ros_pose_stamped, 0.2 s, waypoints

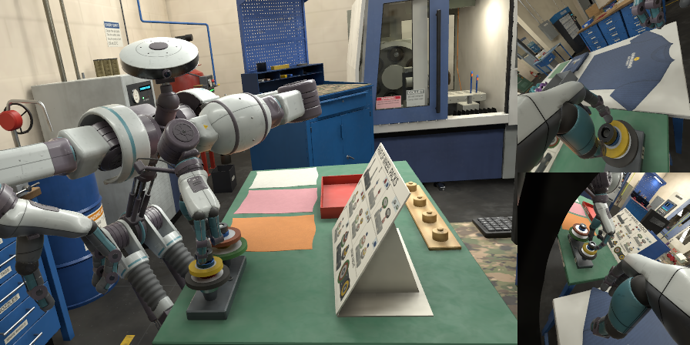R 582 -656 224, 0 -1 -100, 32 95 -1, 58, tips 21 18 154, 30 97 155, 6 97 155. L 575 -356 147, -1 0 -100, -92 40 1, 17, tips 5 -31 154, 39 -80 155, 9 -56 87. Base. Camera 1184 -946 546, -57 77 -28, 82 57 -11
right_pose: {position: {x: 0.5822, y: -0.6561, z: 0.2244}, orientation: {x: 0.160, y: 0.987, z: -0.004, w: 0.000}}
right_gripper: {position: 0.0584}
right_thumb: {thumb_x: 0.0215, thumb_y: 0.0183, thumb_z: 0.1536}
right_index: {index_x: 0.0303, index_y: 0.0973, index_z: 0.1549}
right_middle: {middle_x: 0.0057, middle_y: 0.0971, middle_z: 0.1548}
left_pose: {position: {x: 0.5746, y: -0.3556, z: 0.1469}, orientation: {x: 0.550, y: -0.835, z: -0.001, w: 0.003}}
left_gripper: {position: 0.0166}
left_thumb: {thumb_x: 0.0048, thumb_y: -0.0308, thumb_z: 0.1536}
left_index: {index_x: 0.0393, index_y: -0.0799, index_z: 0.1548}
left_middle: {middle_x: 0.0087, middle_y: -0.0557, middle_z: 0.0871}
base: {forward: 0.0000, left: 0.0000, turn_left: 0.000}

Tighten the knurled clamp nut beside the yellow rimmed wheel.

right_pose: {position: {x: 0.5829, y: -0.6562, z: 0.2239}, orientation: {x: 0.159, y: 0.987, z: 0.000, w: -0.001}}
right_gripper: {position: 0.0582}
right_thumb: {thumb_x: 0.0215, thumb_y: 0.0181, thumb_z: 0.1537}
right_index: {index_x: 0.0302, index_y: 0.0975, index_z: 0.1549}
left_pose: {position: {x: 0.5747, y: -0.3553, z: 0.1465}, orientation: {x: 0.550, y: -0.835, z: -0.001, w: 0.003}}
left_gripper: {position: 0.0257}
left_thumb: {thumb_x: 0.0211, thumb_y: -0.0248, thumb_z: 0.1535}
left_index: {index_x: 0.0241, index_y: -0.0854, index_z: 0.1548}
left_middle: {middle_x: 0.0087, middle_y: -0.0557, middle_z: 0.0863}
base: {forward: -0.0001, left: -0.0001, turn_left: -0.001}
